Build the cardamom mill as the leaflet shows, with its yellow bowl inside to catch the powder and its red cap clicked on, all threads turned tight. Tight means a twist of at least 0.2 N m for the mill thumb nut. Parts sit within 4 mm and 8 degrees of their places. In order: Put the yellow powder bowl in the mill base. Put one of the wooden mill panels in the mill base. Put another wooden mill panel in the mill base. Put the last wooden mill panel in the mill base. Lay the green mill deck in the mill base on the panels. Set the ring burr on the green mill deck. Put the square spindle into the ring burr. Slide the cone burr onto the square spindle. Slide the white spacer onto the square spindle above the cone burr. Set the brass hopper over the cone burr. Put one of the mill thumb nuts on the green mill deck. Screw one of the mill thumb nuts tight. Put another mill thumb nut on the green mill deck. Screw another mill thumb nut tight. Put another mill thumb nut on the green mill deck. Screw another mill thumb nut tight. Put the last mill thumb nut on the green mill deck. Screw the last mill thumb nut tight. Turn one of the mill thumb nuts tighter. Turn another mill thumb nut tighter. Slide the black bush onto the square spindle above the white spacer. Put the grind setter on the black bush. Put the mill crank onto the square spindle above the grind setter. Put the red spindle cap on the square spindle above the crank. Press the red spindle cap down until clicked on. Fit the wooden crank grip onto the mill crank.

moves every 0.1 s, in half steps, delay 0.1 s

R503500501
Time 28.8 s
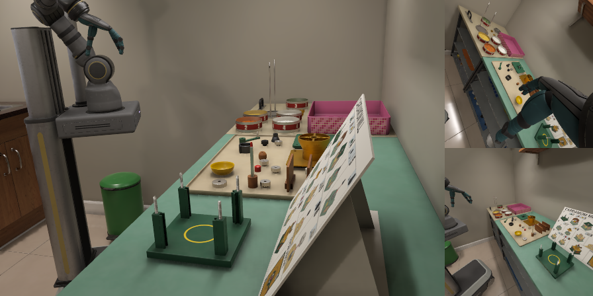C517 R410509552500600500599500512080t513490603i518589604m503590605e347472613

R503502501
R503504501
R502504499e500506500
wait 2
R504500500
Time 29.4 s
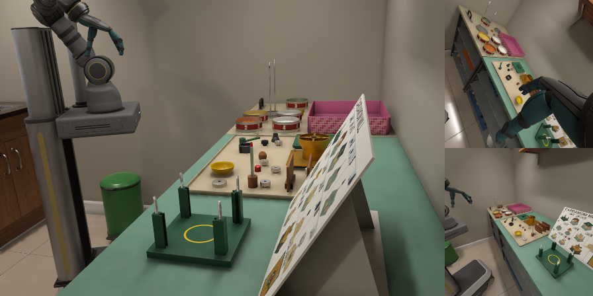C517 R410509551500600500599500512080t513490603i518589604m503590605e347473613

hold
hold
R503500501
R507500501498502501500
R520498504496506502500
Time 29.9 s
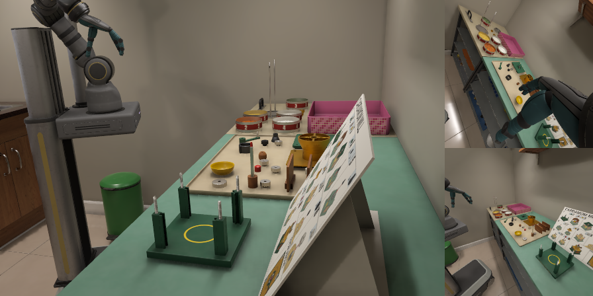C517 R410509552500600500599500512080t513490603i518589604m503590605e347473613

R541496506491510504500
R569498508486518507500
R590500511480524510500
R607502513479530511500
R614502514477532512500
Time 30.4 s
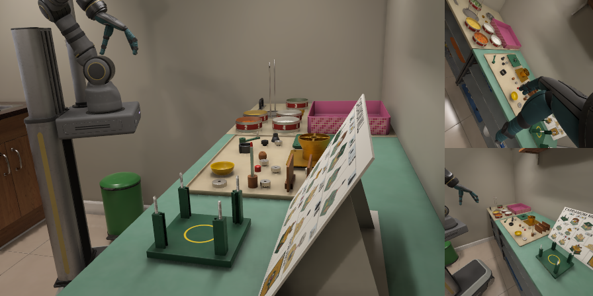C517 R421509553496600492600504502080t513490603i518589604m503590605e353469616

R617502515476532514500
R614502512477532516500
R608502511478532518500
R597504510479532517500
R580504507480530519500
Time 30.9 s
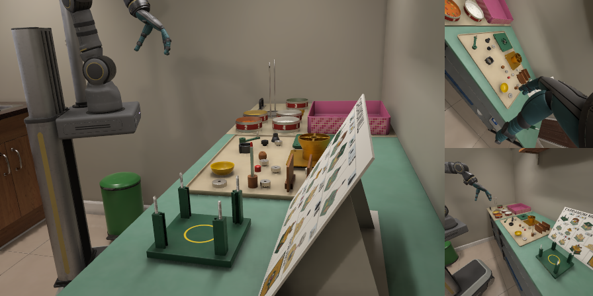C517 R446509555479595477596515475080t513490603i518589604m503590605e372463621

R557504503483526515500
R532502497491516509500
R507500492499504498500
R483500488510488488500
R462500486517478480500
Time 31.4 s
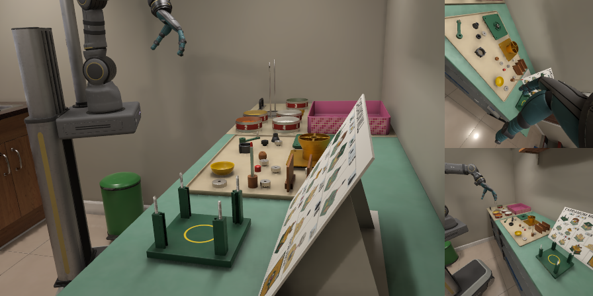C517 R457510555466590473588520458080t513490603i518589604m503590605e385462622

R442500482521472479500
R427500479522470478500
R411500475523470479500
R404500474524470481500
R402502473525470483500e470506484
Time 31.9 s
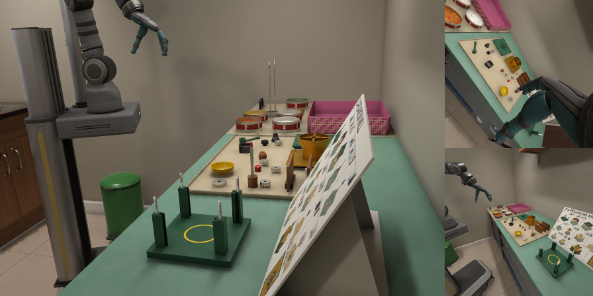C517 R442510551488598484598509482080t513490603i518589604m503590605e373463621

R409508474524472486500e487504479
R422522479521476487500
R443532484516482492500
R469538491
R489532496
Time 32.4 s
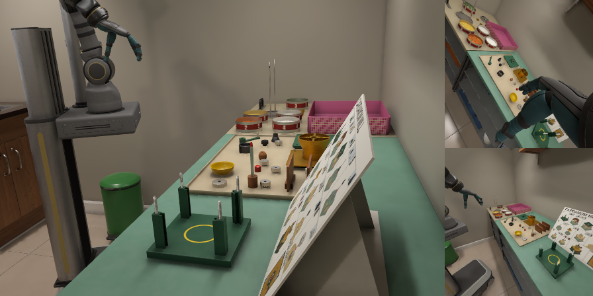C517 R424515547501600499600499502080t513490603i518589604m503590605e370463617

R497520499
R500508500
R502502499
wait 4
R504498500
hold
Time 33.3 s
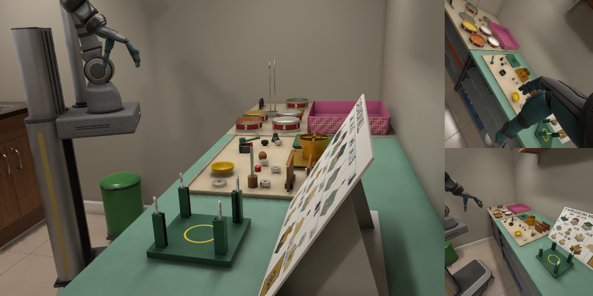C517 R423518546500600500600500502080t513490603i518589604m503590605e371463616

hold
hold
hold
hold
Ri501500500
Ri502500500m501500500
Rm502500500
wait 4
R515500504497502499500t500501501i500499501m500498500
R530502510494506496500t500503501i500497501
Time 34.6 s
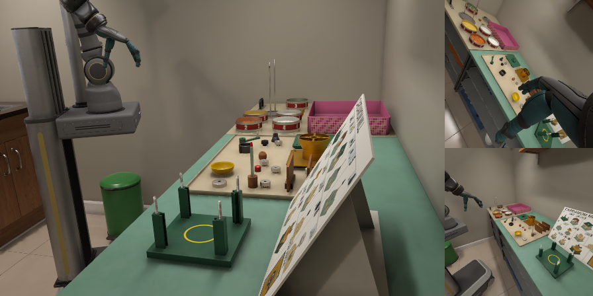C517 R423518546500600500600500502080t513490603i520589604m505590605e372463616

R555506520487512496500t500508502i500495502m500496501
R577508529479518495500t500501500i501500500m500499500
R601510537474524493500
R615512541469526491500i500503499
R622516542467528492500
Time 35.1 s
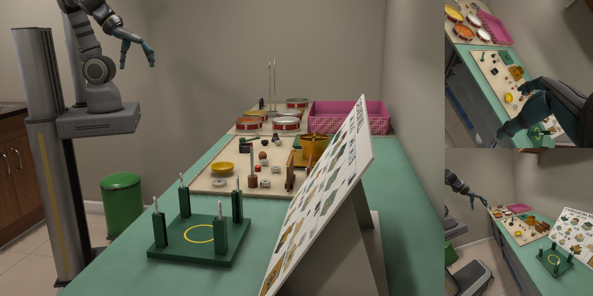C517 R436519550503599488600496491080t513493604i520586605m505587606e367464620

R619520537465530493500t500499500
R609524526468528494500
R598528513469526496500
R593536498480522496500
R596546481494518496500
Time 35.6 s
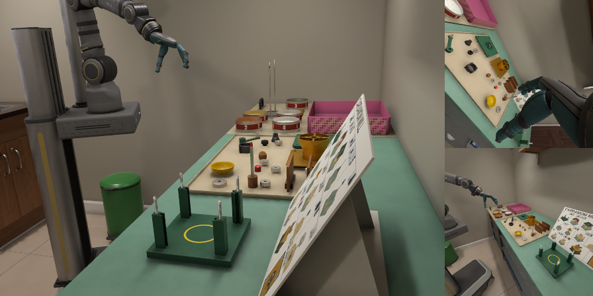C517 R460523556502593465595488473080t513491604i520588605m505587605e376462626

R590556457510516497500
R581564435521514498500
R566570418529514499500
R554574408530512496500
R548576404530512496500
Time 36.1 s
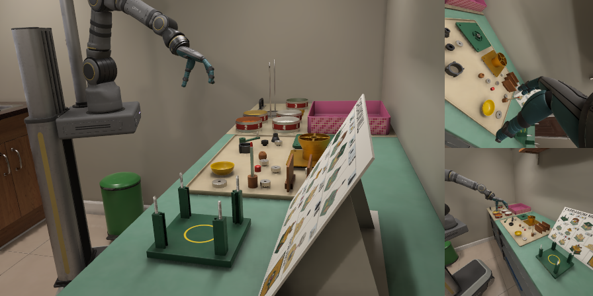C517 R481536547497595469590489458080t513491604i520588605m505587605e399466614

R545576402529510495500
R545576402529510495500
R544574404527510496500
R539574418522510496500
R528574439518506496500
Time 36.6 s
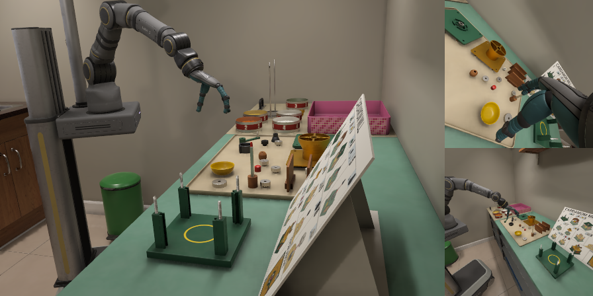C517 R491554525498600492586497448080t513491604i520588605m505587605e413483590

R518566464
R510552484
R504532496500500500500
R501516502
hold
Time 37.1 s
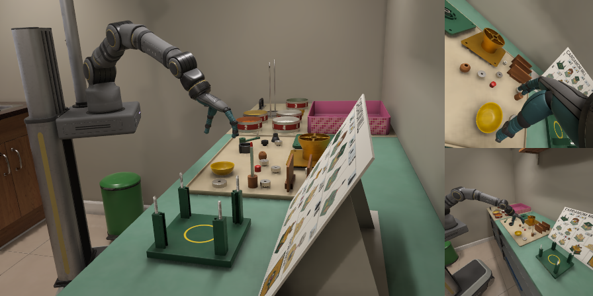C517 R495567517500600500584500446080t513491604i520588605m505587605e418498581

hold
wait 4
R498498501
hold
hold
hold
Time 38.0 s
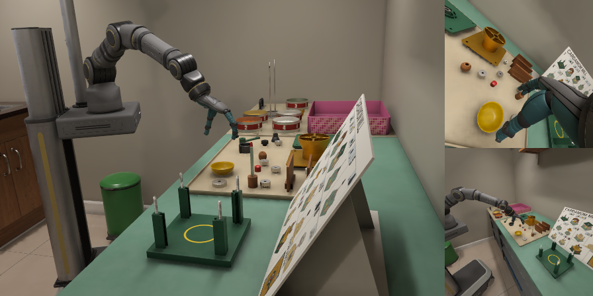C517 R495568517500600500584500446080t513491604i520588605m505587605e418498581

R501502502
R501512502e495512494
R500528500e495530494
R500544500e496546496
R502554499e500554500
R501558502e502554499
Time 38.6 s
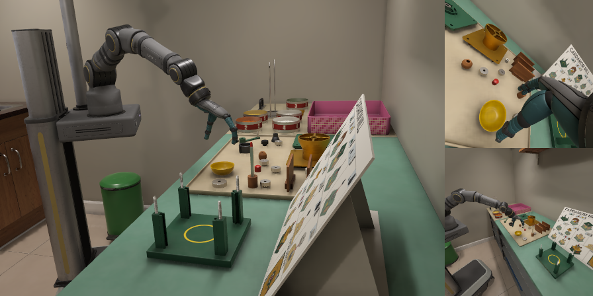C517 R495573517500600500584500446080t513491604i520588605m505587605e418502580

R501552502e500550500
R501538502e498544501
R500518500e499526503
hold
hold
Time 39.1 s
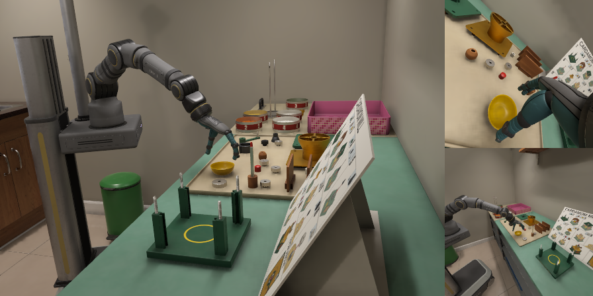C517 R495583517500600500584500446080t513491604i520588605m505587605e418513580

hold
hold
R501502502
R503510501
R503522501
R503536501499502498500
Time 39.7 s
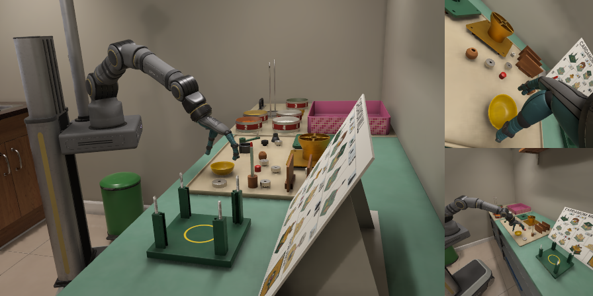C517 R495584517500600500584500446080t513491604i520588605m505587605e418513580

R502544504
R502540504
R501532502
R500520500
R500508500
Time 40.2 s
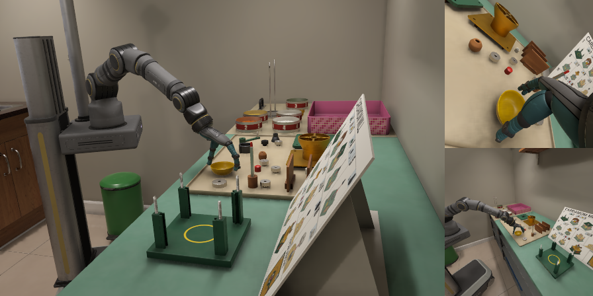C517 R496592517500600500584500445080t513491604i520588605m505587605e419516579

hold
Rt500502501i500496501m500497500
Rt500505501i500494501m500495500
Rm500495500
Rt500505500i500496500m500495500
Rt500504500i500497500m500495500
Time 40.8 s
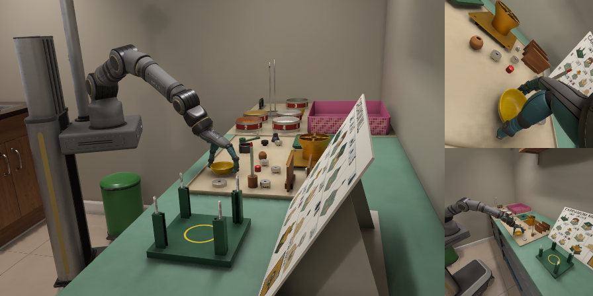C517 R496593517500600500584499445075t513495605i520582606m505583605e419517579

Rt500503500i500497500m500495500
Rt500504500i500497500m500495500
Rt500504500i500497500m500495500
Rt500501500i500497500m500495500
Ri500502500m501500500
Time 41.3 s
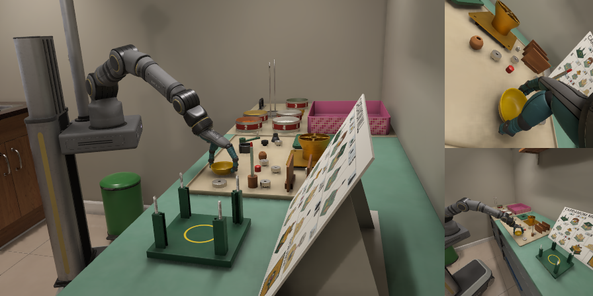C517 R496593517500600500584499445065t513500605i520578606m505577605e419517579

Rt500505501i500501500m500498500
Rt500511501i500498500m500496500
Rt500514500i500495500m500494499
Rt500512500i500495500m500493499
Ri500495500m500492499
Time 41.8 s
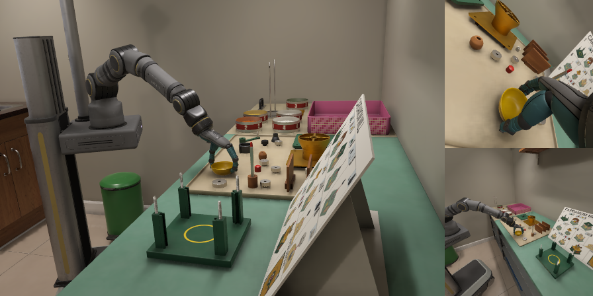C517 R496593517500600500584499445062t513503605i520577606m505577605e419517579

hold
hold
R501484502
R500466504500498500500
R500440509
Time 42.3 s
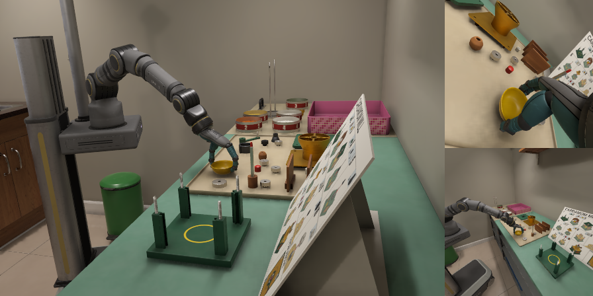C517 R496592517500600500584499445061t513503605i520577605m505576605e419517579

R498424514500496500500
R498402519500496500500
R497390521502496499500
R499392521502496499500
R498408519501496502500
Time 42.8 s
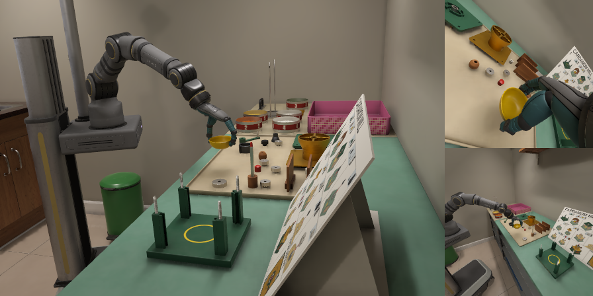C517 R495572521501600500585499448061t513503605i520577605m505576605e416507583

R498432514501496502500
R499452512
R501474506500498500500
hold
hold
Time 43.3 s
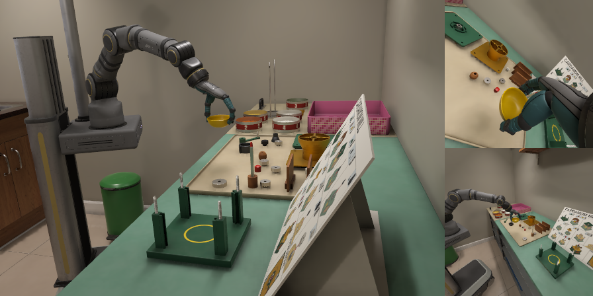C517 R495559524500600500586500450061t513503605i520577605m505576605e414501587

hold
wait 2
B501498498
B505491493
B511481485
B516471477
